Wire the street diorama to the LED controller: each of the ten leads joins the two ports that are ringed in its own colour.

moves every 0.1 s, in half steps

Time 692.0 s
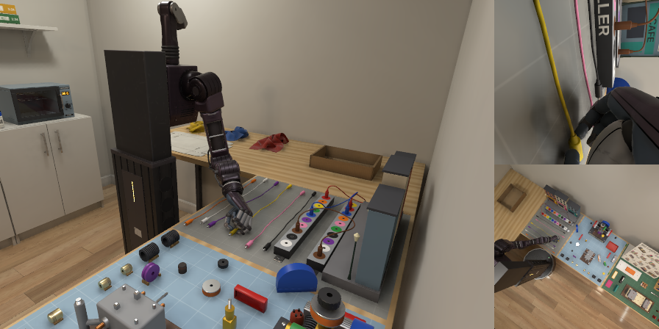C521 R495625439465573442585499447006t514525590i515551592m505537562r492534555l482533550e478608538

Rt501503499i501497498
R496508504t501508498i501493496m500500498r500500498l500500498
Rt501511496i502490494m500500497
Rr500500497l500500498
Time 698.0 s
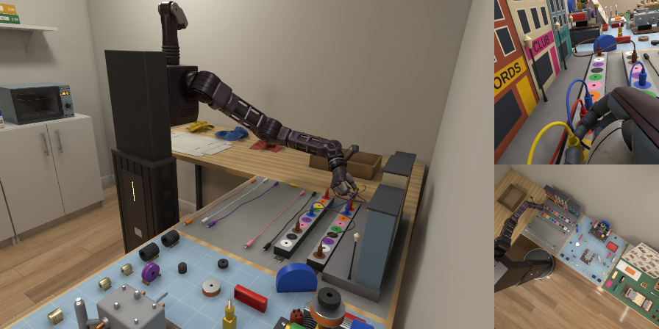C521 R595612480558566452437499423003t515528590i516548592m506538552r492537547l482535542e525575552

hold
hold
hold
R498498498
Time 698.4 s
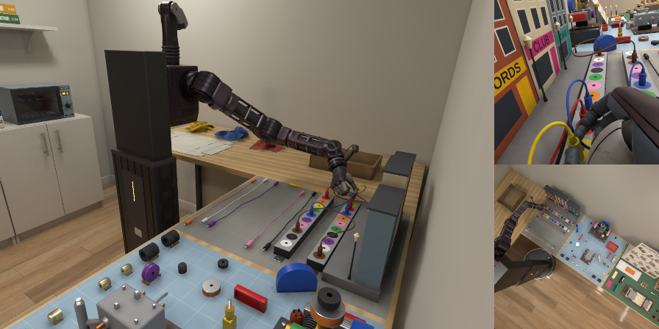C521 R595612480558566452437499423003t515528590i516548592m506538552r492537547l482535542e525575552

hold
hold
R496498500
R496498498
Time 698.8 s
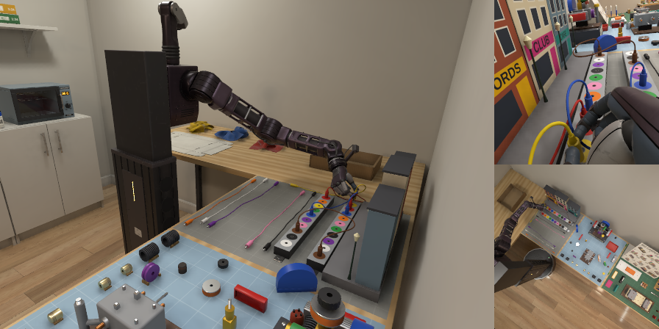C521 R595612480558566452437499423003t515528590i516548592m506538552r492537547l482535542e525575552

R494500496500500498500
R492500492498500498500
R490500488498500496500
R490500486498500496500
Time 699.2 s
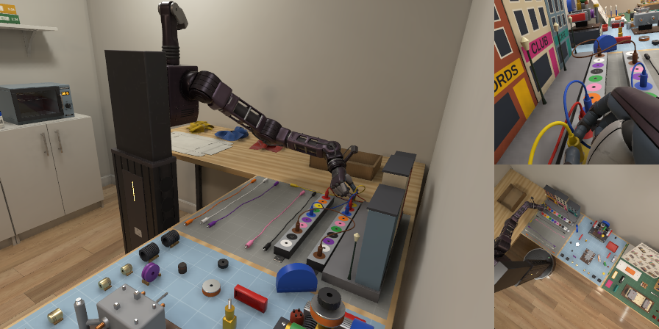C521 R594612478559565452437499423003t515528590i516548592m506538552r492537547l481535542e525576552

R490500486498500496500
R492500488
R494500492t501510496i502491495
Rt501511495i502489494
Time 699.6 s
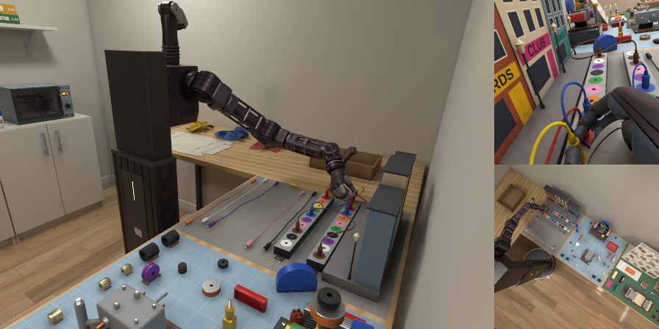C521 R593612476560563451437500423003t515528590i516548592m506538552r492537547l482535542e524577551

Rt502513494i502488492
Rt502514493i501486491
Rt502516491i503484489
Rt503518490i504483488
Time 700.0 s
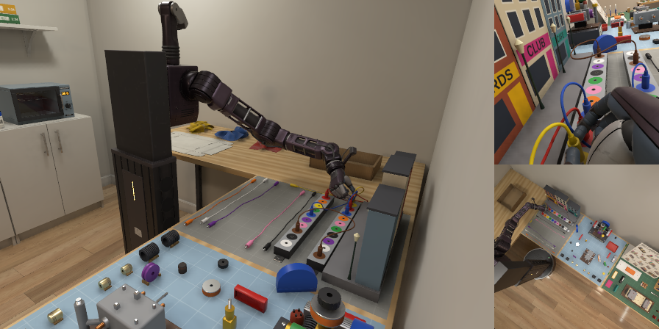C521 R593612476560563451436500423002t514528591i516548593m506538552r492537547l482535542e524577551

hold
hold
R498500498
R500500498
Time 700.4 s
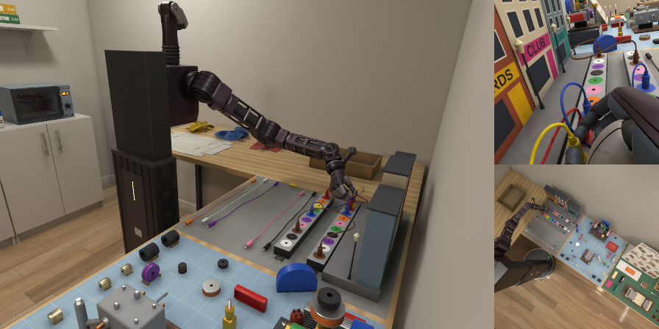C521 R593612476560563451436500423002t514528591i515548593m506538552r492537547l482535542e524577551

R500500498
R500500500
R500502500t502516492i503485490
R498504500t502511495i502489494
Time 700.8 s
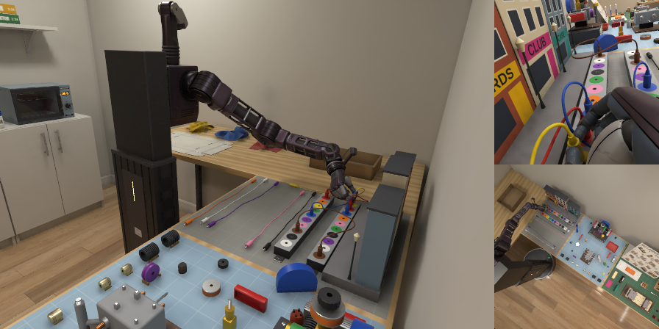C521 R593613476560563451437500423002t514528591i515548593m506538552r492537547l481535542e524577550

R498504500t502509496i502491495
R498504502
Rt501511495i500489493
R498504500t501512494i500488492
